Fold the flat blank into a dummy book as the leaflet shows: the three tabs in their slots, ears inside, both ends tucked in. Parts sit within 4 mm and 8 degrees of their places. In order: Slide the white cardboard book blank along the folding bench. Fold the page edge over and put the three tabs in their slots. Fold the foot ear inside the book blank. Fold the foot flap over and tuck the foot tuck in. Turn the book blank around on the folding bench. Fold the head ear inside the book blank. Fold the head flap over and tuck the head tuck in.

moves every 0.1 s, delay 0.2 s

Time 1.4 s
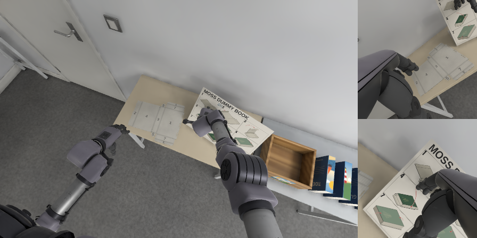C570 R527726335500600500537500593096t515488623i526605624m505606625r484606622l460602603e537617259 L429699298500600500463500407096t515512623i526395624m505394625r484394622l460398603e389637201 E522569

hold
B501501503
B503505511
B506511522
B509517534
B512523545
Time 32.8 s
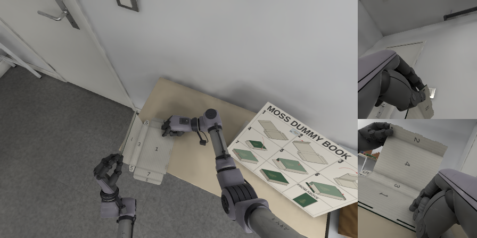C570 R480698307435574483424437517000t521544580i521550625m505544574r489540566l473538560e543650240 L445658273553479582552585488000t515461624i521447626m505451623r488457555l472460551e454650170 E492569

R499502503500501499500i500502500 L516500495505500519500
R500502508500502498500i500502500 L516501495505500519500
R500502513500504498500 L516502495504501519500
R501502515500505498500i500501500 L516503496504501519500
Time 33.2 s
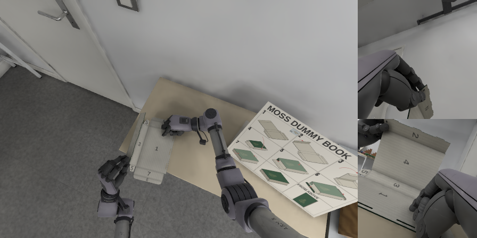C570 R480698308435574484424438518000t521544580i521551626m505544574r489540566l473538560e543649241 L452658271557489581527596494000t515461624i521447626m505451623r488457555l472460551e452650169 E492569

R501502515500505498500 L516503495505500519500
R502502515500505497500 L516503495505500519500
R502502516500505497500 L516504495505500519500
R501503513500504498500 L514506495504500519500
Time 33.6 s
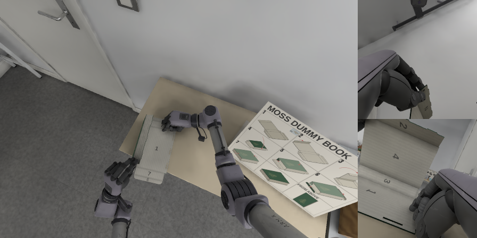C570 R480698315436576488424440524000t521544580i521550626m505544574r489540566l473538560e543648244 L459660270559500581499600500000t515461624i521447626m505451623r488457555l472460551e450649167 E492569

R501504510500503498500i500501500 L514507496504501519500
R501506506 L514507495504501519500
R501508503 L514507495505500519500
L514508495505500519500
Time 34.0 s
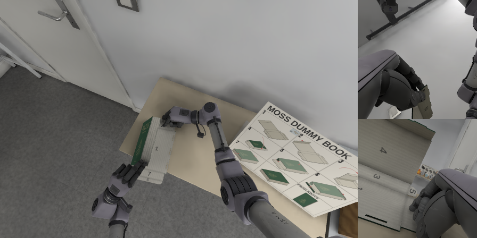C570 R480698319437577490424441527000t521544580i521550626m505544574r489540566l473538560e542647247 L466663268558511581472596506000t515461624i521447626m505451623r488457555l472460551e449648165 E492569

R501508500i500500499 L513509495504501519500
Ri500499499 L511509495504501519500
L510509495504500519500
Ri500498499 L510510495504500519500
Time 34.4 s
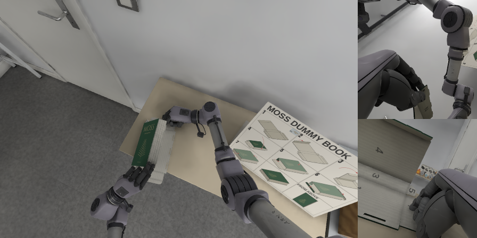C570 R481698319437577490424441527000t521544580i521552626m505544574r489540566l473538560e543647247 L471667267553521582447584513000t515461624i521447626m505451623r488457555l472460551e448647163 E492569

Ri500498499 L510510495504500519500
L509510495504500518500
Ri500497499 L509511495505500519500
L508512495505501519500
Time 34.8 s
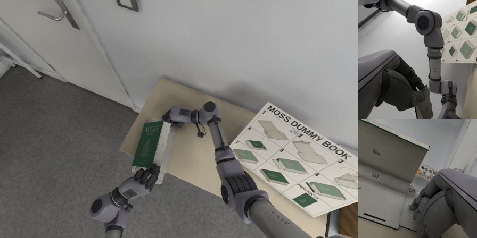C569 R481698319437577490424441527000t521544580i521551626m505544574r489540566l473538560e543647247 L476672266546529584427566517000t515461624i521447626m505451623r488457555l472460551e448646160 E492569

Ri500497498 L508512495504501519500
L507512496504500519500
Ri500497498 L507512496504500518500
Ri500497498 L506512496504500518500
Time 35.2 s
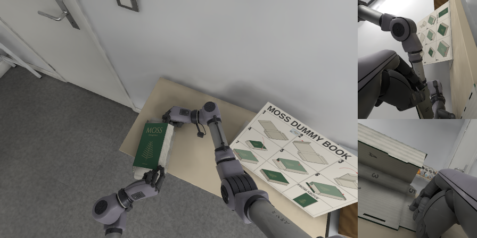C569 R480698319437577490424441527000t521544580i521551626m505544574r489540566l473538560e543647247 L479677265537535586412542521000t515461624i521447626m505451623r488457555l472460551e450645158 E492569

L506513495504500519500
L505513496504500519500
L505514496504500519500
L503514496504500519500
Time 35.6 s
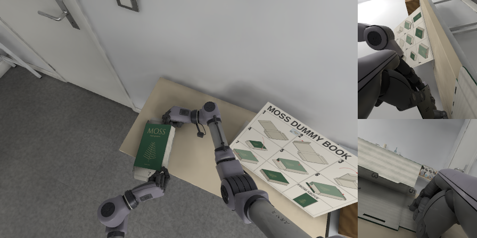C569 R480698319437577490424441527000t521544580i521551626m505544574r489540566l473538560e543647247 L481683265527538588404515523000t515461624i521447626m505451623r488457555l472460551e453643156 E492569

Ri500496498 L503514496504500519500
L502514496504500519500
L501513497503499518500
L500508497502499511500
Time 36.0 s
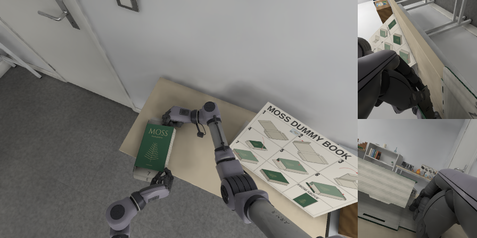C569 R480698320437577490424441527000t521544580i521550625m505544574r489540566l473538560e543647247 L483689265517538591404487523000t515461624i521447626m505451623r488457555l472460551e458641154 E492569

hold
hold
L500500497499500501500
hold
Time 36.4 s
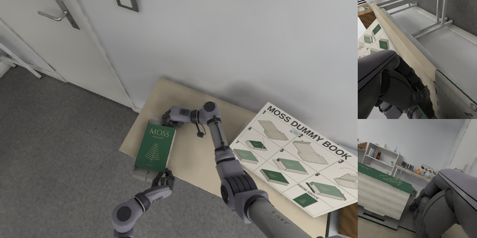C569 R480698320437577490424441527000t521544580i521550625m505544574r489540566l473538560e543647247 L482691265513537592405478522000t515461624i521447626m505451623r488457555l472460551e460641153 E492569

hold
L498502497500500502500
L496504498501500505500
L495505498501499507500
